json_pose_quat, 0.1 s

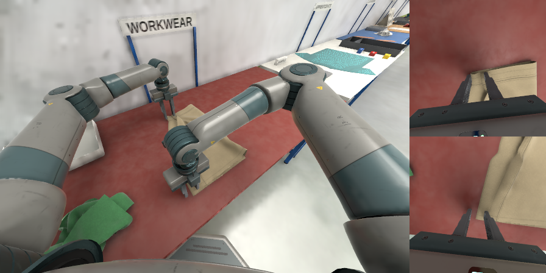R 330 76 20, 0 0 -100, 66 -75 0, 38. L 746 265 24, 0 0 -100, 65 -76 0, 38. Base. Head 5 47. Camera 136 8 522, 68 6 -73, 8 -100 0
{"right": {"position": [0.330, 0.076, 0.020], "rotation": [0.001, -0.937, -0.350, 0.000], "gripper": 0.038}, "left": {"position": [0.746, 0.265, 0.024], "rotation": [0.001, 0.937, 0.349, -0.001], "gripper": 0.038}, "base": [0.000, 0.000, 0.000], "head": [0.085, 0.819]}

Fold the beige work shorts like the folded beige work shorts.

{"right": {"position": [0.331, 0.076, 0.029], "rotation": [0.000, -0.937, -0.350, -0.003]}, "left": {"position": [0.746, 0.266, 0.036], "rotation": [-0.002, 0.937, 0.348, 0.000]}}
